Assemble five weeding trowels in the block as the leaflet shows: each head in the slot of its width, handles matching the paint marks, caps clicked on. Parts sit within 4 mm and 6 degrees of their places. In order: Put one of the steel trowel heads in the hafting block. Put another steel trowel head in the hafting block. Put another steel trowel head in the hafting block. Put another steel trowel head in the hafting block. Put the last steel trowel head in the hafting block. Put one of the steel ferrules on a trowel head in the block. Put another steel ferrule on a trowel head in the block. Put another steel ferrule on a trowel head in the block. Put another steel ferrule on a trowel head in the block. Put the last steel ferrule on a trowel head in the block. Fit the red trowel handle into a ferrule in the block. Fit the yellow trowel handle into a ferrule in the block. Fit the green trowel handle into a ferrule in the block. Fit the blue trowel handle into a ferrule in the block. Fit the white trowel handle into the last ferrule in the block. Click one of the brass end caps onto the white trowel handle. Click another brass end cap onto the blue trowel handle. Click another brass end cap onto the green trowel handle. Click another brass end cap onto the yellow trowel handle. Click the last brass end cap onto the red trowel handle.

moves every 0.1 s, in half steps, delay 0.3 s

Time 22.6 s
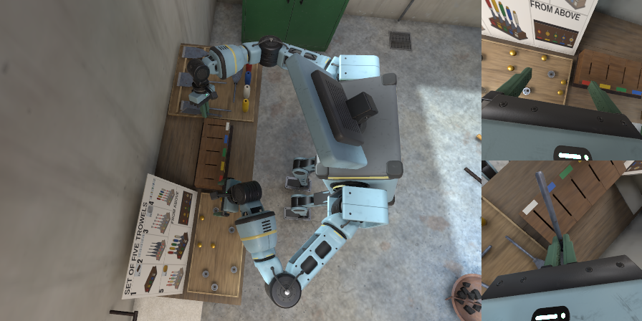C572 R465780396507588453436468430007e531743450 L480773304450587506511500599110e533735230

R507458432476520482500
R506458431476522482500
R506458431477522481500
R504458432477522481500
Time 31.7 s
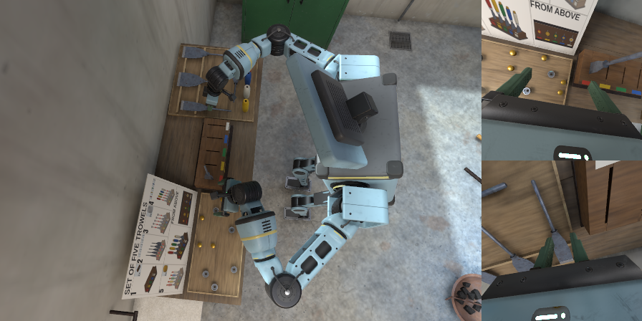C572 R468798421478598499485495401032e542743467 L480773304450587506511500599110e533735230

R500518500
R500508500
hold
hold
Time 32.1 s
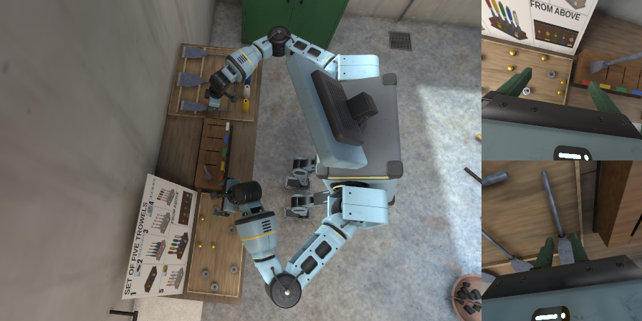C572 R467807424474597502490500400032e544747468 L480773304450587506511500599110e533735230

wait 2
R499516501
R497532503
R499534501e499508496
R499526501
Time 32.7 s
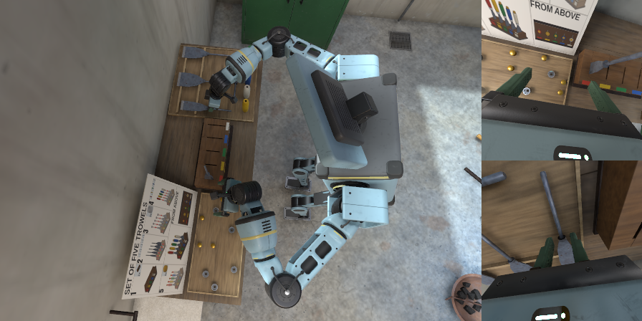C572 R467808424474597502490500401032e544747468 L480773304450587506511500599110e533735230

R500518500
R501512499
R500508500
hold
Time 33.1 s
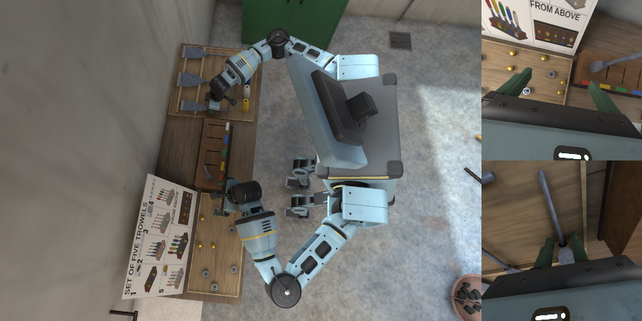C572 R467814425474597503490500401032e543750467 L480773304450587506511500599110e533735230

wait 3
R500510500500500500468
hold
hold
R500510500
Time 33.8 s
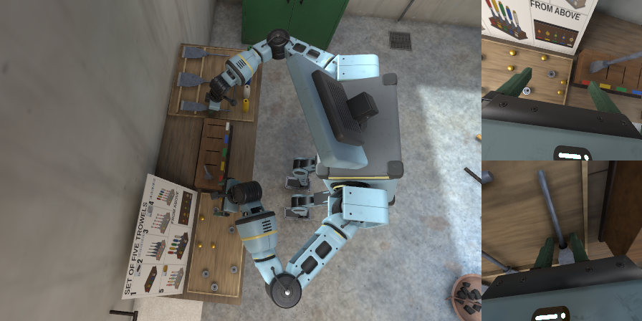C572 R467814425474597503490500401031e543750467 L480773304450587506511500599110e533735230

hold
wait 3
R501480499 L500500520
R501452496497502497500 L501500540
R498432484490508493500 L501498551
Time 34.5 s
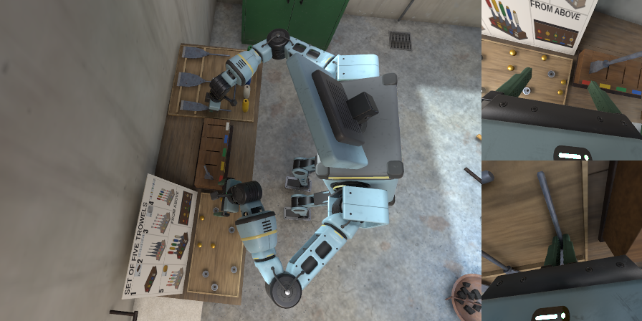C572 R467814425474596503490500401007e543750467 L480773304450587506511500599110e533735230

R504436473484514488500 L502500549
R505446463480518483500 L502500541500498500500
R505454460476520482500 L503500531
R504456459476520482500e486486483 L502500521
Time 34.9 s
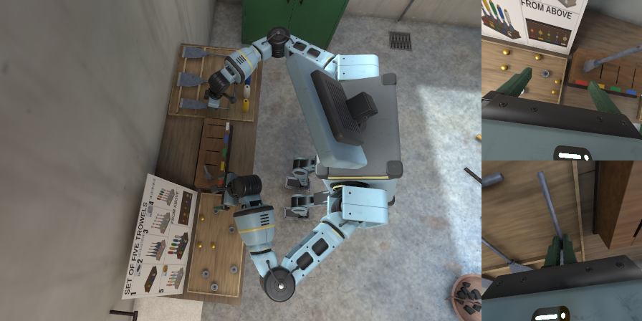C572 R467804423478598498486495401007e542746466 L480773313450587505511500599110e527735237

R505458460477520483500e487488485 L500500514
R505458460478520482500e486488483
R505458460477520481500
R504456459476520482500 L500500500
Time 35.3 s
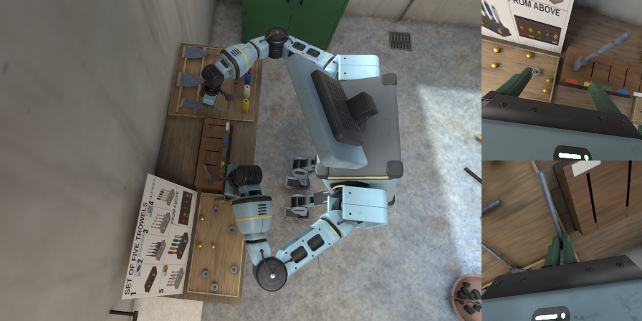C572 R468796415490598485471483406007e540744464 L481773319450587505510500600110e524735241

R504458459477522483500
R505458460477520483500
R502458460476520482500
R502458460477520481500
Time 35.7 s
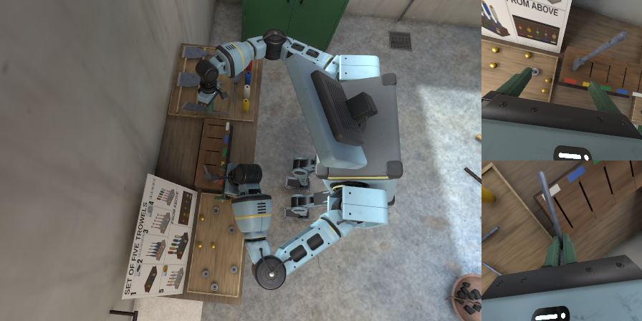C572 R469786406500595469454472416007e537742460 L481773319450587505510500600110e523735242

R504460459477520481500
R502460458476520482500
R502464455477520483500
R501466453477520483500
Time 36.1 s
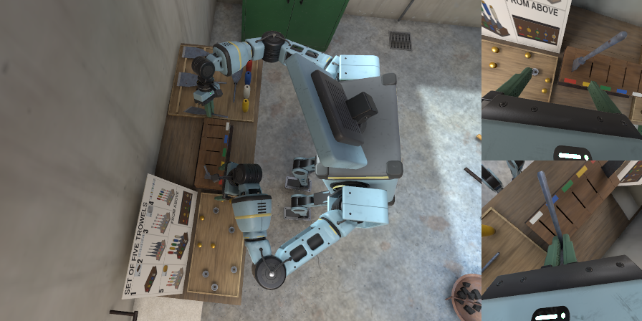C572 R470777397507587452437466430007e535742457 L481773320450587505510500600110e523735242

R503468453476520482500
R502470452477522481500
R501472450477520481500e500510494
R500474448476520482500e500510497
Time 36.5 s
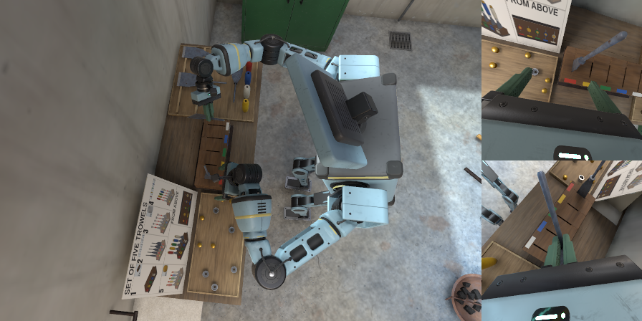C572 R471768386510574434421465449007e534744454 L481773320450587505510500600110e523735242

R500476448477520483500
R500478448477520483500
R500478448476520482500
R500482448477522481500
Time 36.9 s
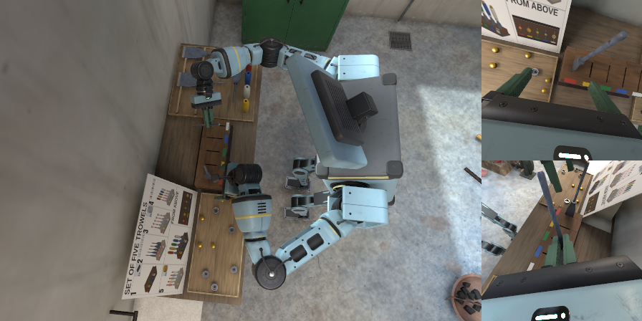C572 R471763376509561422411469466007e533746453 L481773320450587505510500600110e523735242

R499482446477522481500
R499480446476520482500
R500484448476520482500
R498496453476520482500
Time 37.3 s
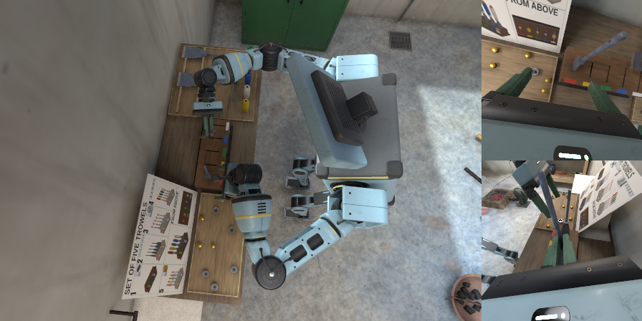C572 R471759364503546411403478486007e534751452 L481773320450587505510500600110e523735242

R495508462477520483500
R495516473483516486500
R497518483487512490500
R498510490491506494500
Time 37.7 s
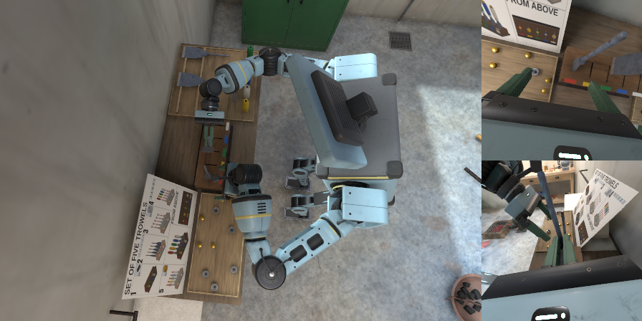C572 R471756353494529404400491504007e534758450 L481773320450587505510500600110e523735242

R500504497
hold
hold
hold
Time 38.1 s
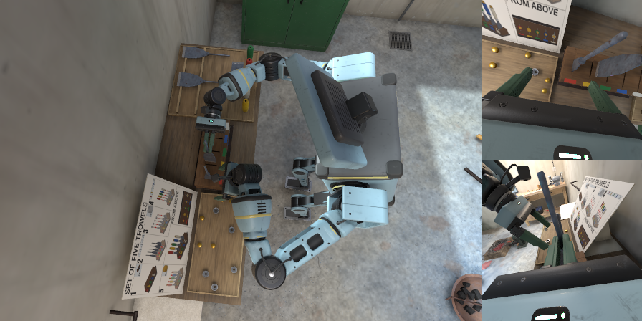C572 R470759349487519403401500513007e536764449 L481773320450587505510500600110e523735242

R501508493
R501516487500498500500
R500516489e497500492
R499508496500498500500e497494497
Re499498499
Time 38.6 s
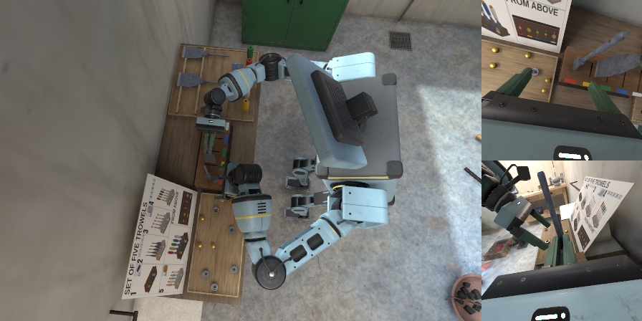C572 R470760348487519403401500513007e536764449 L481773320450587505510500600110e523735242

R501502499
hold
hold
R500500500
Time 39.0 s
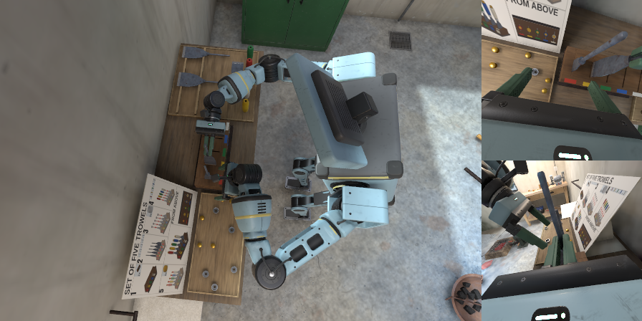C572 R470762347488520403401500512007e536764447 L481773320450587505510500600110e523735242

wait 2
R500504500
R500510500
R500512500
R500510500
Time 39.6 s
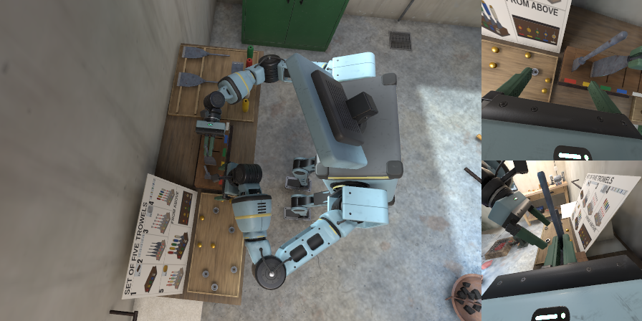C572 R470762346489520403401500512007e536764447 L481773320450587505510500600110e523735242

hold
hold
hold
hold
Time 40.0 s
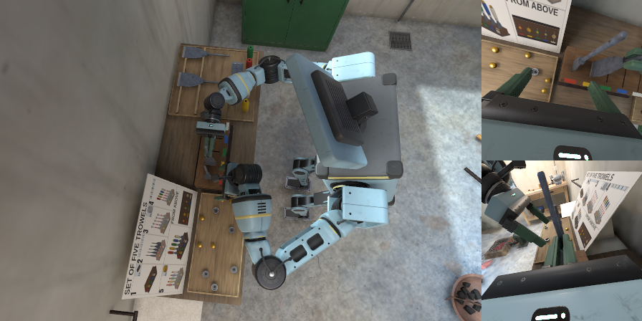C572 R470765347488520403401500512007e536766447 L481773320450587505510500600110e523735242

R500524500
R500546500
R500548500
R500534500
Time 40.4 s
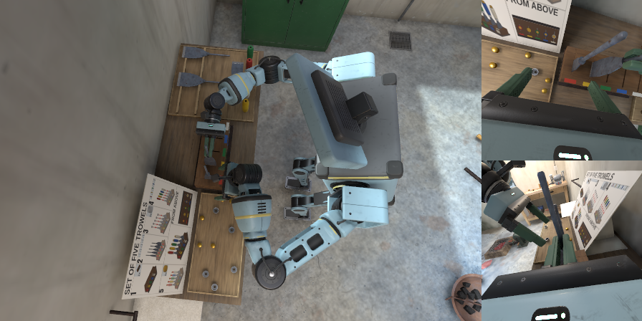C572 R470765347488520403401500512007e536766447 L481773320450587505510500600110e523735242

R501528499
R500522500
R500512500
R500504500
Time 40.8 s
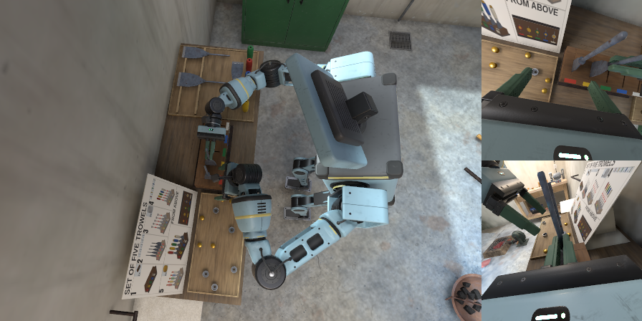C572 R470775347489520403401500512007e538771445 L481773320450587505510500600110e523735242

hold
hold
R500500500500500500525
hold
hold
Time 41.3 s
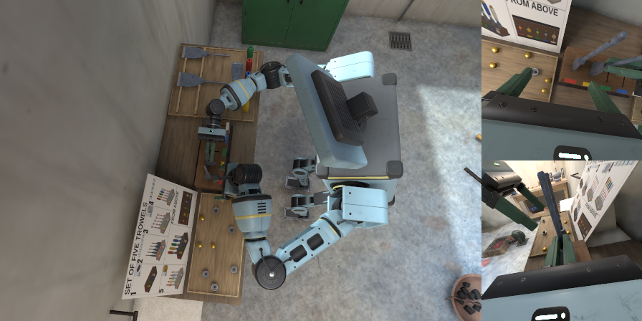C572 R470778347489520403401500512007e539773445 L481773320450587505510500600110e523735242

hold
hold
hold
R502492527
